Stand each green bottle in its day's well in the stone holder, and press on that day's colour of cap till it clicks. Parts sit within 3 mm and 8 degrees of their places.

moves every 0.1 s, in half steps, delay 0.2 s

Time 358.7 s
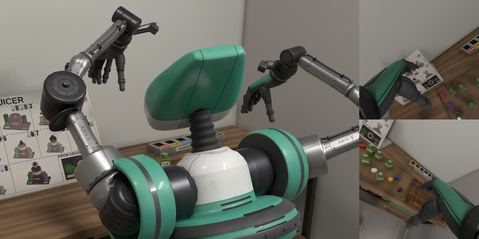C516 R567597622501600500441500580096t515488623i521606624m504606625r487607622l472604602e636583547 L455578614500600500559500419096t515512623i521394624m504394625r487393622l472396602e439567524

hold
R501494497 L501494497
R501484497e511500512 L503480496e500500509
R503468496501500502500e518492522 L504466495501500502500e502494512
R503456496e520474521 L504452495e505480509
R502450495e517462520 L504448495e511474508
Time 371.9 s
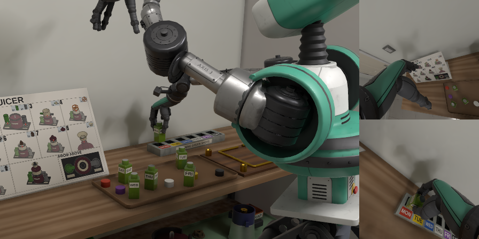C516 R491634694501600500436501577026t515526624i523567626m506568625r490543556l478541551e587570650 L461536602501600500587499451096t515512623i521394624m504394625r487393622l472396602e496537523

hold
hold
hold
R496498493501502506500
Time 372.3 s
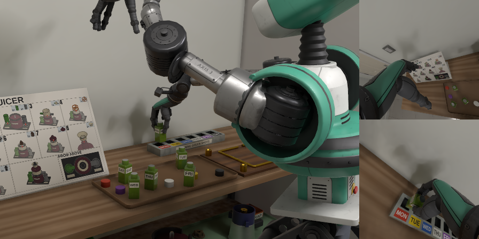C516 R491635697500600500436500577026t515526624i523567626m506568625r490543556l478541551e586571650 L461536602501600500587499451096t515512623i521394624m504394625r487393622l472396602e496537523

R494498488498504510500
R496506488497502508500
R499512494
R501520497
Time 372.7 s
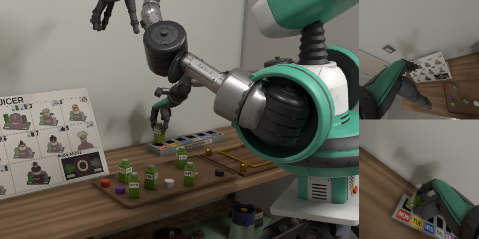C516 R490635696497600500437498577026t515526624i523567626m506568625r490543556l478541551e587571650 L461536602501600500587499451096t515512623i521394624m504394625r487393622l472396602e496537523

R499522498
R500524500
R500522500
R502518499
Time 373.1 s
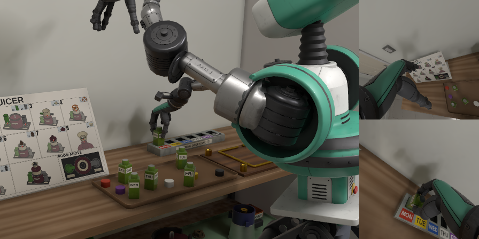C516 R490640695496600499437498577026t515526624i523567626m506568625r490543556l478541551e587573650 L461536602501600500587499451096t515512623i521394624m504394625r487393622l472396602e496537523

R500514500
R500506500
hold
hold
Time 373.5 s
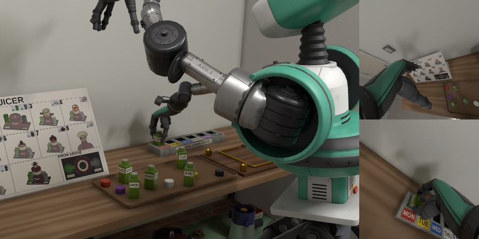C516 R490643696495600499437498578026t515526624i523567626m506568625r490543556l478541551e586575650 L461536602501600500587499451096t515512623i521394624m504394625r487393622l472396602e496537523

hold
Rt502511497i499494498m500495498
Rt500499500i500499500m500499500
Ri500501500m500501500
R502500499t500499500i500502500m500502500
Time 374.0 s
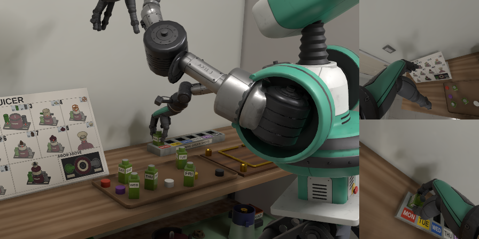C516 R490643695495600499437498578026t515526624i523567626m506568625r490543556l478541551e586575649 L461536602501600500587499451096t515512623i521394624m504394625r487393622l472396602e496537523

R502486499t500499500i500502500m500502500
R502468499t500498500i500503500m500503500
R502450495500502500500t500492500i500509500m500508500r500498504l500500502
R508442485500506500500i500508500m500507500l500499503e518472509
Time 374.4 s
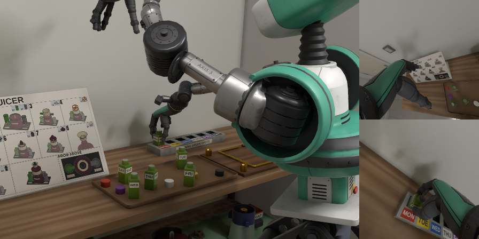C516 R490641695496600499437498578032t515524624i524570626m506570625r490543556l478541551e586574650 L461536602501600500587499451096t515512623i521394624m504394625r487393622l472396602e496537523

R520448456500512500500r500498507l501498506e533470512
R537462429499518498500i500501499m500501500r500500504
R547482408498524496500r500500504l500500503
R550490402497528495500l500500502
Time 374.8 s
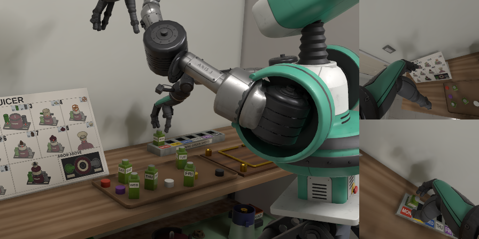C516 R493631689495600500442497581047t515516624i524578626m506578625r490541562l478540556e591569651 L461536602501600500587499451096t515512623i521394624m504394625r487393622l472396602e496537523

R550500397497530495500r500500502
R550506397499530494500r500500502
R549514400499528494500l501500501e503500501
R545518409498524496500r500499501e497500499
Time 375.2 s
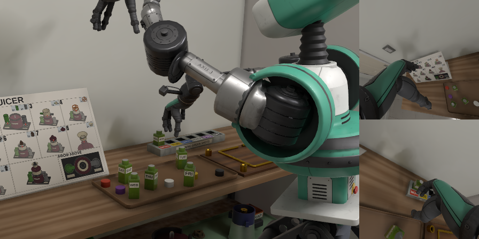C516 R503629670498600500459499591047t515516624i524578625m506578625r490541565l478539558e599568653 L461536602501600500587499451096t515512623i521394624m504394625r487393622l472396602e496537523

R535520432498516496500
R521520458498510496500
R510514481
R503506494
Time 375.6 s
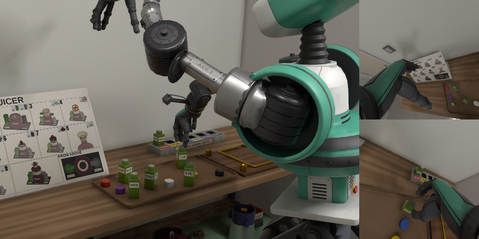C516 R511632654499600501473499596047t515516624i524578625m506578625r490540566l479539559e599568653 L461536602501600500587499451096t515512623i521394624m504394625r487393622l472396602e496537523

hold
hold
hold
R496506500t500502500m500499499
R492516502500502500500t501509499i500496500m500496499r500500499l500500499
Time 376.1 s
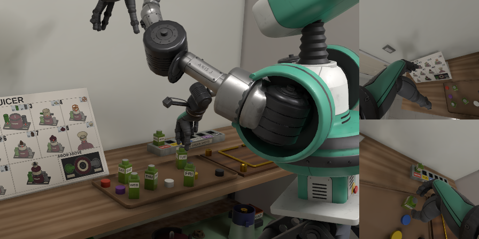C516 R512634652500600500474500596047t515516624i524578625m506578625r490540566l479539559e599569653 L461536602501600500587499451096t515512623i521394624m504394625r487393622l472396602e496537523

R494532501t501502500i500499500m500499500r501500500l500500501
R496542500500502500500t501507499i500496500m500496500r500500498l500500499
R500540500t500499501i500499501m500499501r500500501l500500501
R500526500t500505501i500493501m500494501
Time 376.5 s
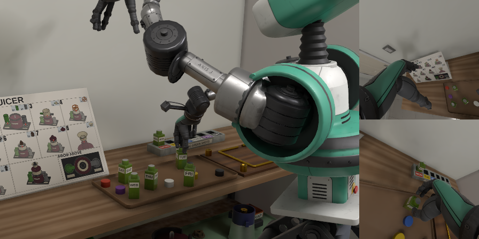C516 R510638652501600500475500597040t515521624i524576625m506575625r490540566l479539559e597571652 L461536602501600500587499451096t515512623i521394624m504394625r487393622l472396602e496537523

R502512499t499509501i500489500m500489500r500500501
Rt500505499i500496499m500496499
Rt501513496i499494498m500494497r500500497l500500498
R500498500t502522493i499491497m499491496l501500497
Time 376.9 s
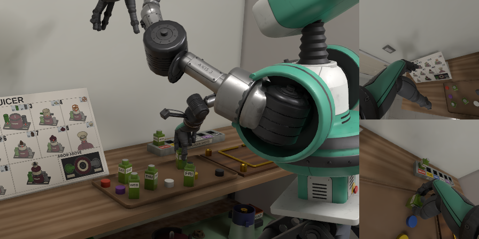C516 R510643652500600500475500597029t515525625i524568626m507568626r490540566l479539560e596573652 L461536602501600500587499451096t515512623i521394624m504394625r487393622l472396602e496537523

R499484503t502522493i499490497r500500497
R498466510500496500500i499489497m499489496r500500497l501501497
R492448536500490500500r500500497
R487440566500484500500r500500497l500500498
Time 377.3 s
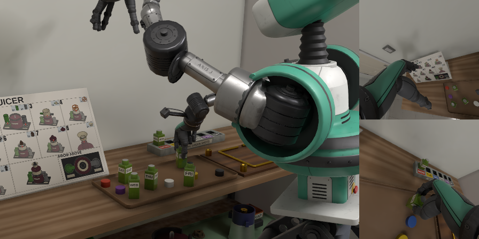C516 R510641653501600500475500597026t515527624i524569625m506569625r490540563l479539557e596573652 L461536602501600500587499451096t515512623i521394624m504394625r487393622l472396602e496537523

R482442591500480500500r500500497l500500498e523472506
R480450601501476502500e518476504
R478460606501474502500r500501497l500501498e513484502
R479468608501474502500e503490501
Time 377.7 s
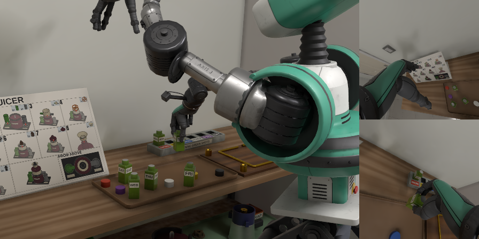C516 R507630667501600500463501593026t516527624i524568625m506568625r490540559l479540554e600568653 L461536602501600500587499451096t515512623i521394624m504394625r487393622l472396602e496537523

R479480610503474501500
R479494610503474501500r499501499l500501499
R481520602503476501500
R483540585501480502500
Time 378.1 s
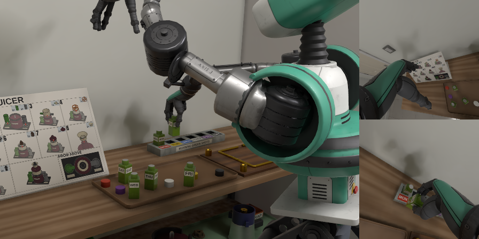C516 R503625689501600500447500584026t516527624i524568625m506568625r490541557l479541552e601566653 L461536602501600500587499451096t515512623i521394624m504394625r487393622l472396602e496537523

R489548553501488502500t501520494r500502499l500500499
R494542523500492500500
R498524505
R500508500
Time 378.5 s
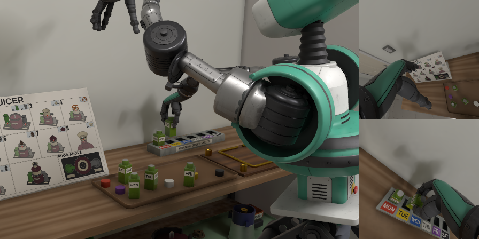C516 R500632704500600499437501577026t515527624i524568625m506568625r490542556l478542551e594569652 L461536602501600500587499451096t515512623i521394624m504394625r487393622l472396602e496537523

hold
hold
hold
R500506496
R499514494503498501500
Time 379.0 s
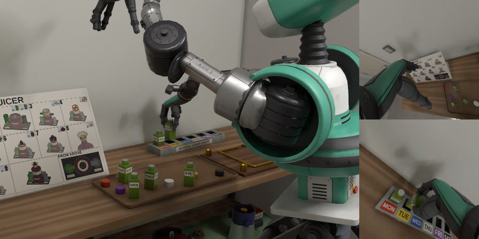C516 R500635704501600499436501576026t515527624i524568625m506568625r490543556l478542551e592571652 L461536602501600500587499451096t515512623i521394624m504394625r487393622l472396602e496537523

R499522494
R501524497
R502526499
R500524500t501516496i499492498m500492498
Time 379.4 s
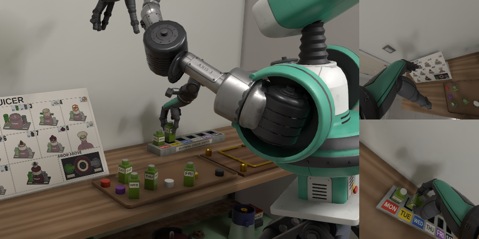C516 R500637704500600501435500576026t515527624i524568625m506568625r490543556l478542551e593572652 L461536602501600500587499451096t515512623i521394624m504394625r487393622l472396602e496537523

R499520498t500505499i500497499m500497499
R500514500t500499500i500501500m500501500
Rt500499500i500502500m500501500
R502502499t500499500i500502500m500502500
